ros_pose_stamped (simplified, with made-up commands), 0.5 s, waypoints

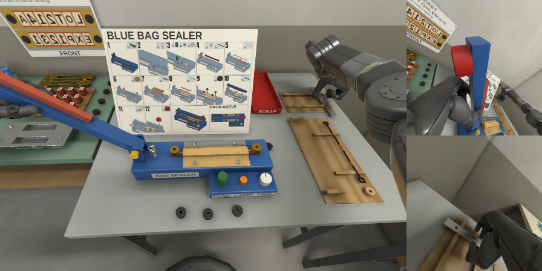R 676 -510 19, 1 -4 -100, 0 -100 4, 14, tips 17 27 106, 17 67 108, 6 43 74, -10 40 66, -21 39 60. L 432 269 243, -3 -99 -17, -100 3 0, 16, tips 15 -25 124, 15 -66 126, 6 -45 62, -10 -43 55, -22 -41 51. Base. Head -4 40. Camera 167 -5 447, 63 -5 -77, -7 -100 1
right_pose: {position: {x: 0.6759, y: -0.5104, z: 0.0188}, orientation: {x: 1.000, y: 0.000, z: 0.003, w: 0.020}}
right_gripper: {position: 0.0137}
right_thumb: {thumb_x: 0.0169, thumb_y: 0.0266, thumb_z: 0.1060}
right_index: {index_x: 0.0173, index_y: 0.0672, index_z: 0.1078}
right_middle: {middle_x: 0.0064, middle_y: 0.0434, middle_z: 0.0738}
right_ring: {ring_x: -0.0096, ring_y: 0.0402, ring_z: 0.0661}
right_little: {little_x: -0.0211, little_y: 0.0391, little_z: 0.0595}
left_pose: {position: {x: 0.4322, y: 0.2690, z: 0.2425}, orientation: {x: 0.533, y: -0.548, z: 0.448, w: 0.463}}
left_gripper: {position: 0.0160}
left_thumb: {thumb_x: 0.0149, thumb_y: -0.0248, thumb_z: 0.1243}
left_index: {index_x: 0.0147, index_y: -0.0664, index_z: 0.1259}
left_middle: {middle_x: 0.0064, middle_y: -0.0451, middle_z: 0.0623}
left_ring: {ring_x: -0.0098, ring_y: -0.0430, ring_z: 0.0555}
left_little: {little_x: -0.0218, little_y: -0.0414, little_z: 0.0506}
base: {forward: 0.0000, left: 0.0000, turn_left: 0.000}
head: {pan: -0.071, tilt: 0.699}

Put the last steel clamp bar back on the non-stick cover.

right_pose: {position: {x: 0.6761, y: -0.5104, z: 0.0103}, orientation: {x: 1.000, y: 0.000, z: 0.004, w: 0.019}}
right_gripper: {position: 0.0133}
right_thumb: {thumb_x: 0.0169, thumb_y: 0.0264, thumb_z: 0.1060}
right_middle: {middle_x: 0.0064, middle_y: 0.0435, middle_z: 0.0736}
right_ring: {ring_x: -0.0097, ring_y: 0.0404, ring_z: 0.0660}
right_little: {little_x: -0.0209, little_y: 0.0391, little_z: 0.0596}
left_pose: {position: {x: 0.4320, y: 0.2691, z: 0.2431}, orientation: {x: 0.533, y: -0.548, z: 0.448, w: 0.463}}
left_gripper: {position: 0.0011}
left_thumb: {thumb_x: 0.0175, thumb_y: -0.0397, thumb_z: 0.1205}
left_index: {index_x: 0.0168, index_y: -0.0508, index_z: 0.1216}
left_middle: {middle_x: 0.0064, middle_y: -0.0452, middle_z: 0.0623}
left_ring: {ring_x: -0.0099, ring_y: -0.0432, ring_z: 0.0551}
left_little: {little_x: -0.0214, little_y: -0.0414, little_z: 0.0506}
base: {forward: 0.0001, left: -0.0001, turn_left: 0.000}
